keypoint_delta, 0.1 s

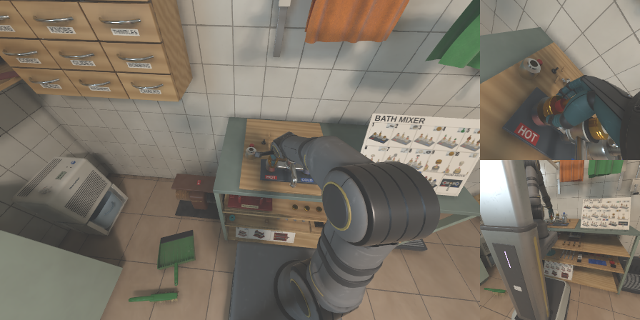R 134 553 459, -1 100 -1, 15 1 99, 34, tips 12 16 104, 17 62 105, 3 62 105. Base. Camera 1405, 0 77 63, 100 0 0

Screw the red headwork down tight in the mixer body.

R501499500491501521511500483t504527492i499482495m500490498 B500500500
